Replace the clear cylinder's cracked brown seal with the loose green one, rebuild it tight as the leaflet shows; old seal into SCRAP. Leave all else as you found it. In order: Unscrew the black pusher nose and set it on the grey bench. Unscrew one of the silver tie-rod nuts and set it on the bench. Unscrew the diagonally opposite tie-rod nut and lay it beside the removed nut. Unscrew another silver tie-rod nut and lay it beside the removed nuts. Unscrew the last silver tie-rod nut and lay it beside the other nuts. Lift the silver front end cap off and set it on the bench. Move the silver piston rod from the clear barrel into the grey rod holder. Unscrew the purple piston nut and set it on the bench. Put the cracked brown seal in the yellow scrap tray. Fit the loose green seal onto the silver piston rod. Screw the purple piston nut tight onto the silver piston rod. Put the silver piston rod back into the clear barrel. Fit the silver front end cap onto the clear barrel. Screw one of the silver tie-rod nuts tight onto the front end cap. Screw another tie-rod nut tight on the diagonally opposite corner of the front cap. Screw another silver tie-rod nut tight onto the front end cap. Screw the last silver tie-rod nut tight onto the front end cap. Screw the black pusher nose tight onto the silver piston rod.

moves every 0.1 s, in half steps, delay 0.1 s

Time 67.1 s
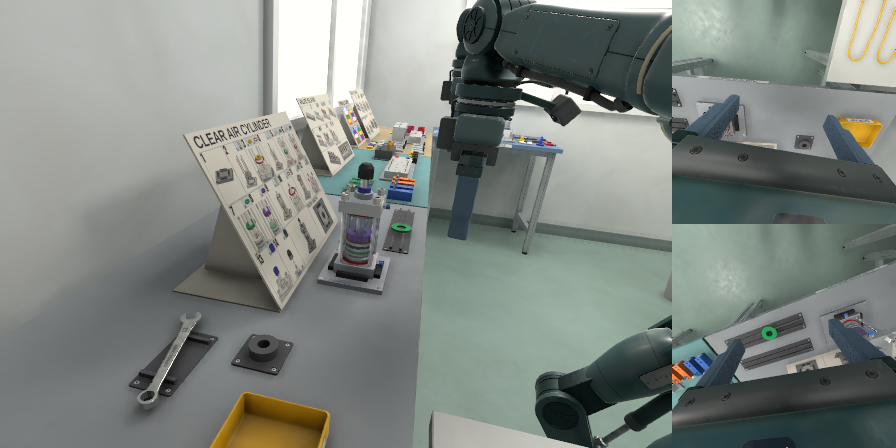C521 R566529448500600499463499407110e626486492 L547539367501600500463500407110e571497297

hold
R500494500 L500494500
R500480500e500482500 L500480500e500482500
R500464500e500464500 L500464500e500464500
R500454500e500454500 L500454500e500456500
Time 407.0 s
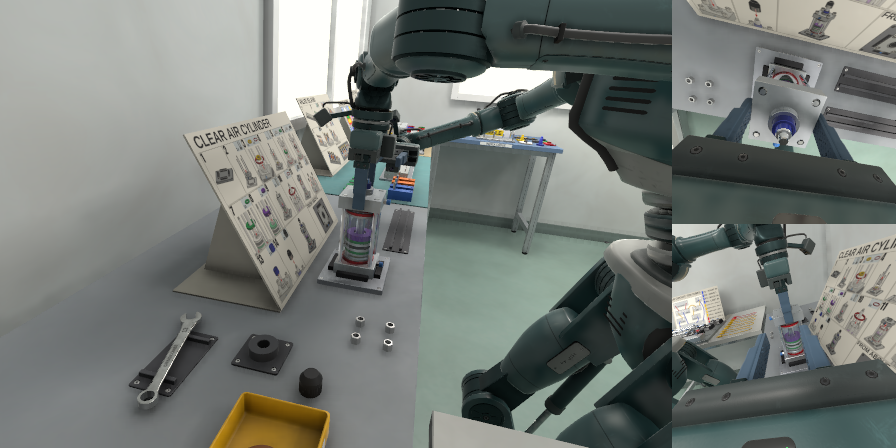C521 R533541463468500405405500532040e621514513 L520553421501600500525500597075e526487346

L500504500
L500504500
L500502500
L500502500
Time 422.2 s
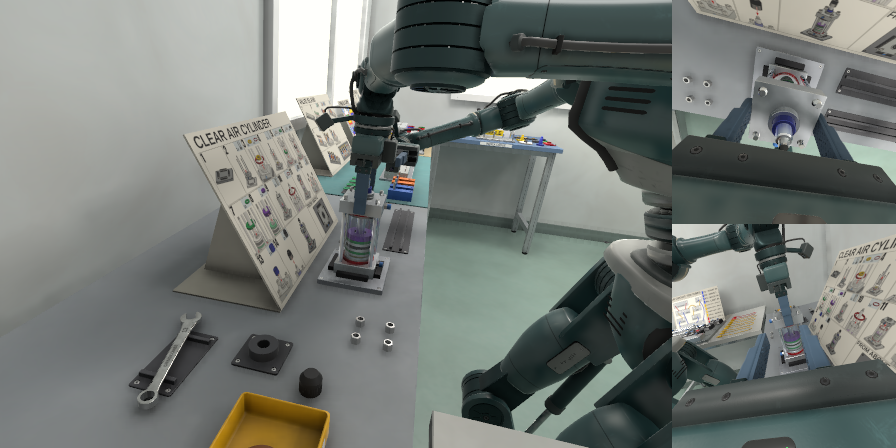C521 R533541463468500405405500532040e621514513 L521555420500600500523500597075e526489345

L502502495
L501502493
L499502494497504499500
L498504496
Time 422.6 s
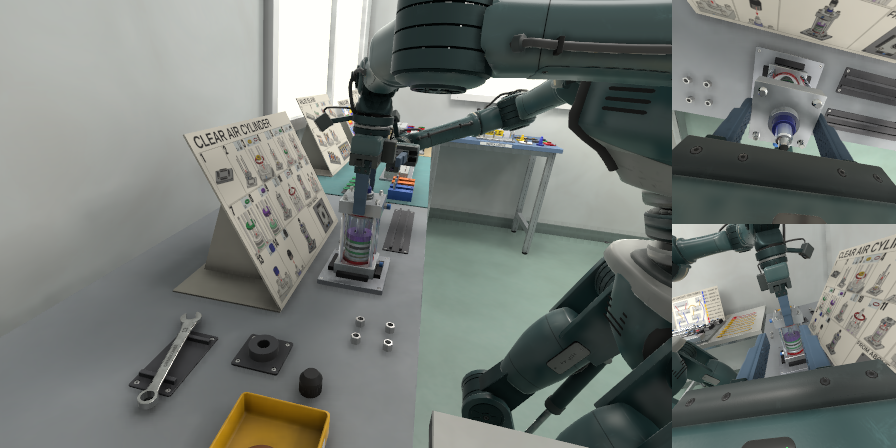C521 R533541463468500405405500532040e621514513 L521554420500600501524499597075e526489345

L498504496498502501500
L498502496
L496502497
L496502500
hold
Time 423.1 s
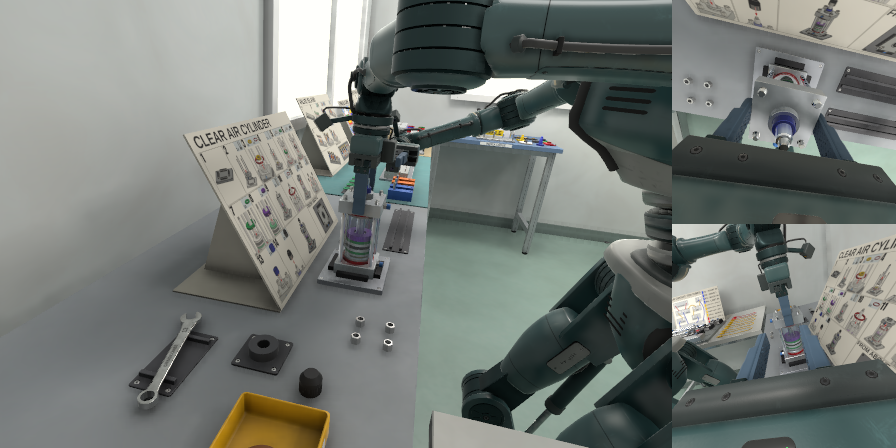C521 R533541463468500405405500532040e621514513 L521555420500600500525500597075e526489346

L497504499
L496502502500498500500
L496502502500494500500
L500502500
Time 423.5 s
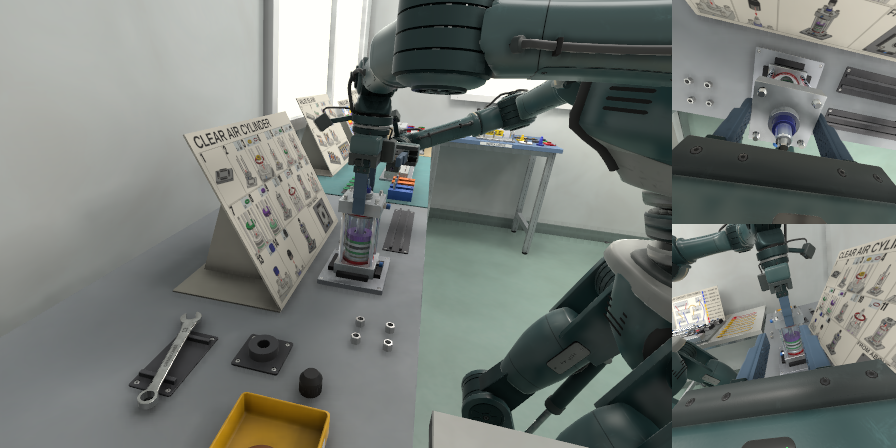C521 R533541463468500405405500532040e621514513 L520555421501600500524500597075e527490346

L501502502501502502500
L501502502500506500500
L503502501500506500500
L504502500500502500500
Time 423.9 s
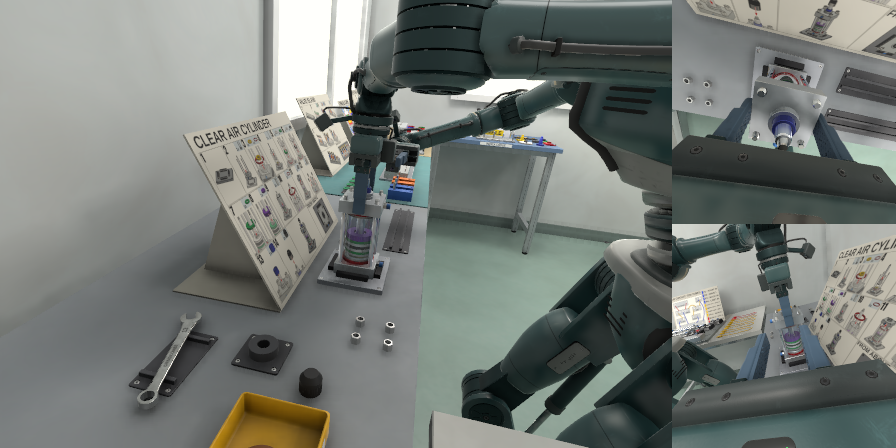C521 R533541463468500405405500532040e621514513 L521555421500600500525500597075e527490346

L504502500500500500500
hold
hold
L500498500
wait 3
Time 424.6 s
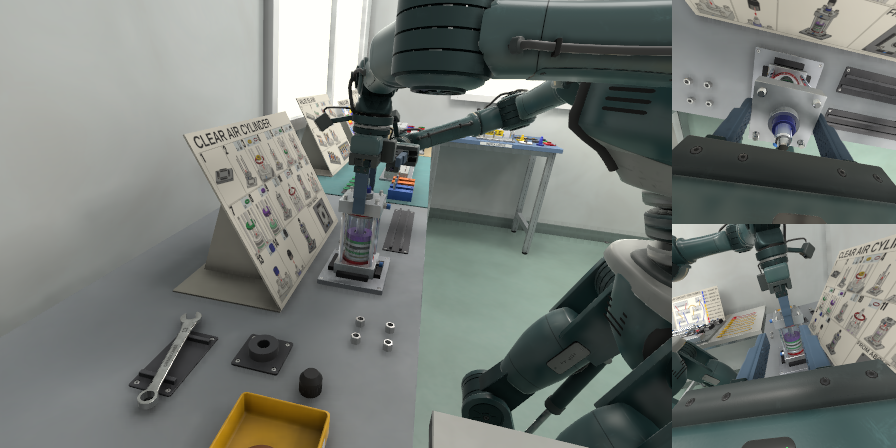C521 R533541463468500405405500532040e621514513 L521555421500600500525500597075e527490346

L500500500500500500517
hold
hold
hold
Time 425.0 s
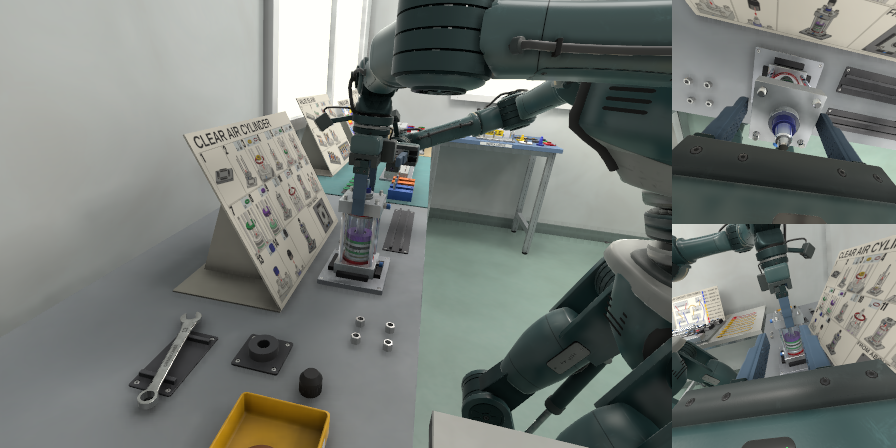C521 R533541463468500405405500532040e621514513 L521555421500600500525500597092e527490346

L500498500
L503480501500498500500
L504456500500496500500
L502436499500478500500
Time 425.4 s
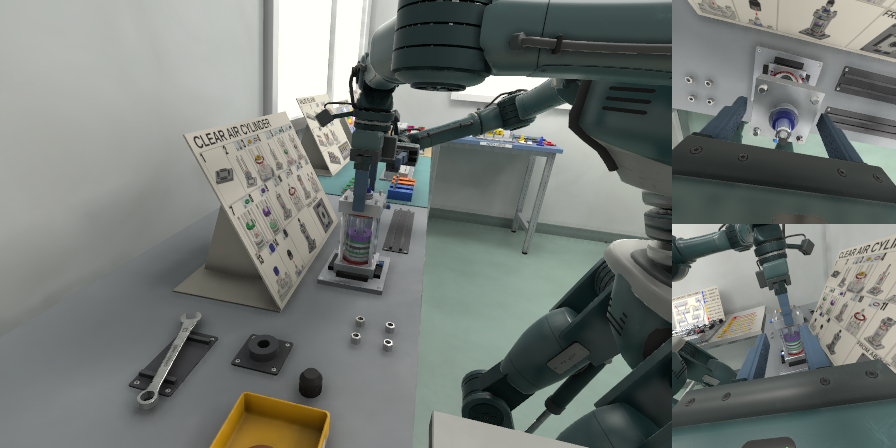C521 R533541463468500405405500532040e621514513 L521550421500600500524500597092e526487346

L501426497502456499460
L499440482500430500460e498462480
L501462463500410500460e495470466
L500482445500402500460e493486445
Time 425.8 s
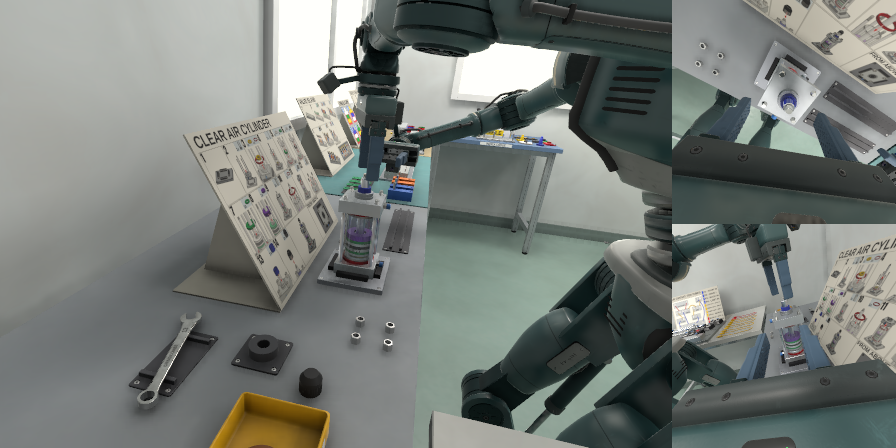C521 R533541463468500405405500532040e621514513 L521537417500600500474500597074e526480341

L499494430502402499460e493490429
L499500426502402499460
L501502427500400500465
L501508431500402500500
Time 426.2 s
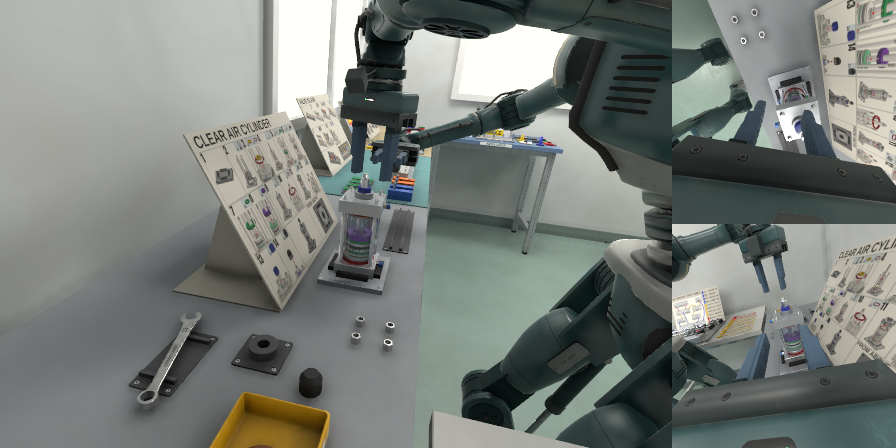C521 R533541463468500405405500532040e621514513 L521536401500600501415500552038e525479325

L499512435500402500500e506496440
L498520442499400498500e507500446
L500528450500400500500e508504455
L501538456500402500500e507512462
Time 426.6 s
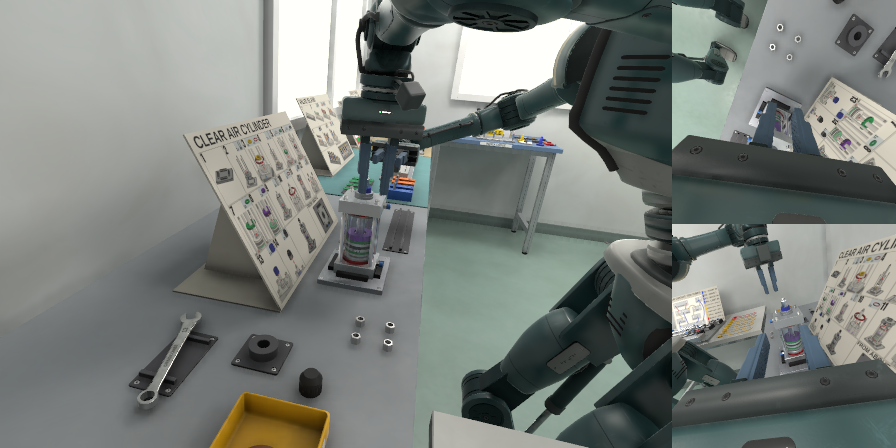C521 R533541463468500405405500532040e621514513 L521541388500600500402500479021e526479313

L499544464500402500500e506518465
L500554470502400499500e505524475
L500562479500400500500e502530483
L500568484500400500500e501532493
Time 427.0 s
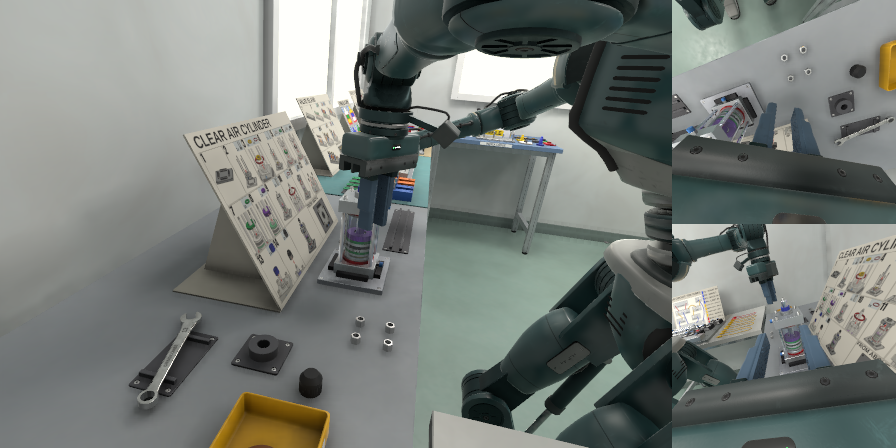C521 R533541463468500405405500532040e621514513 L521554381500600500452500413021e527484307

L501572488500402500500e502534495
L499572489501402502500e502536495
L499574489501400502500
L501574490501406502500
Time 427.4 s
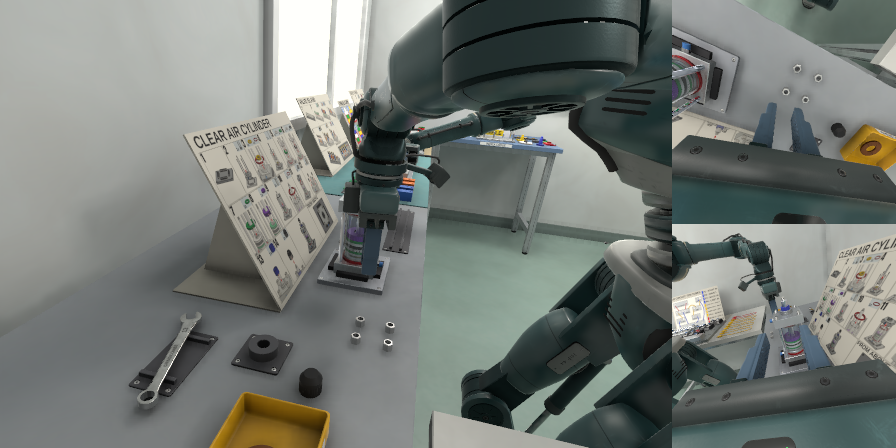C521 R533541463468500405405500532040e621514513 L521571378500600500524500403021e528493307

L501570493501416502500
L500556496500438500500
L501538497500462500500
L500520500501482502500
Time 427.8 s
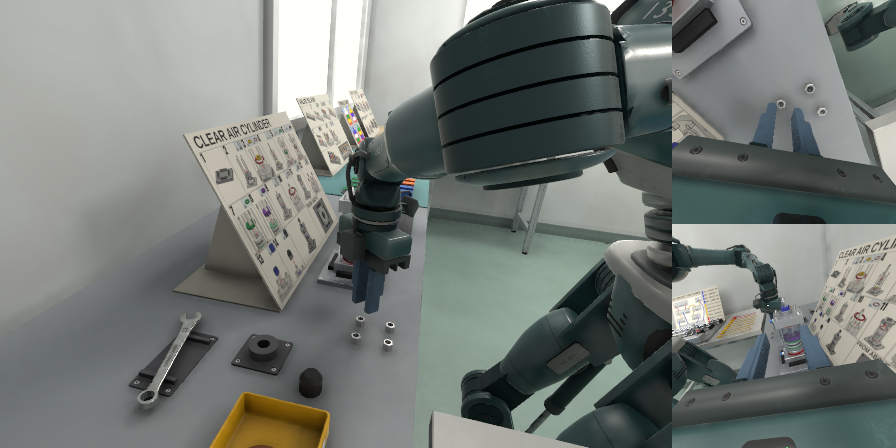C521 R533541463468500405405500532040e621514513 L521582378500600499561499421021e529501307

hold
hold
hold
Re496492497 L498514501500502500500e501500506
L495528503
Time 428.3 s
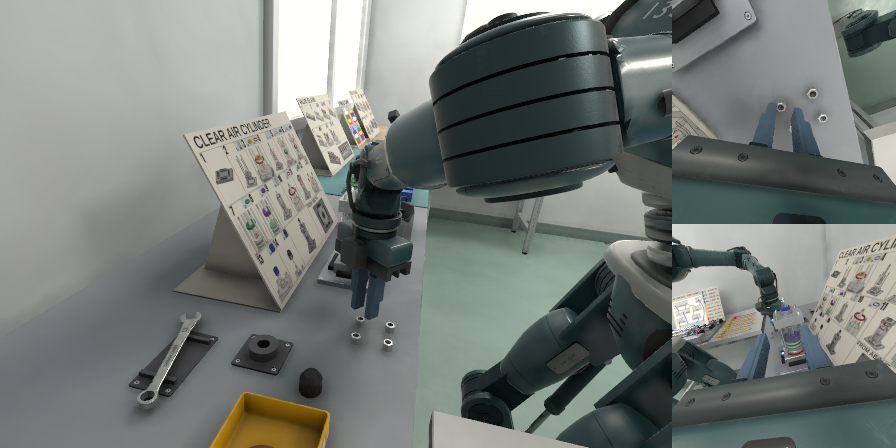C521 R533541463468500405405500532040e621514513 L521582378500600500562500421021e529502307

L495528503500502500500
L496520500502502499500
L496508500
hold
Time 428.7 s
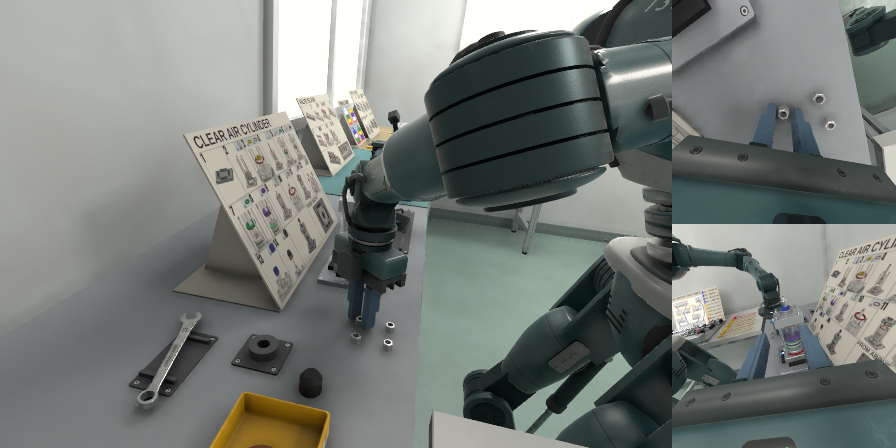C521 R533541463468500405405500532040e621513513 L520588378500600500560500420021e529504309

L501500502
L501500502500500500479
hold
hold
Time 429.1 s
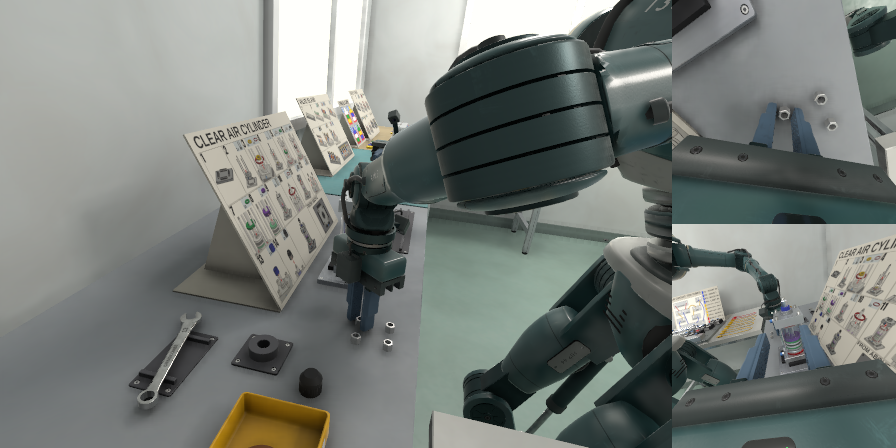C521 R533541463468500405405500532040e621513513 L520588378500600500560500420013e529504309

hold
hold
hold
L500474500500496500500
L500444500500492500500
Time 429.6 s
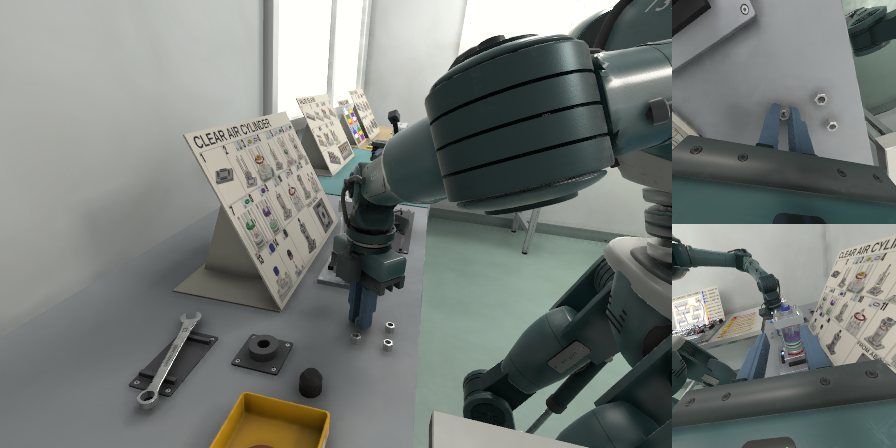C521 R533541463468500405405500532040e621513513 L520586378500600501561500421012e529503308

L500416504498486501500
L501396511498480501500e492446498
L501384515500478500500e492440502
L502386520500476500500e493444508
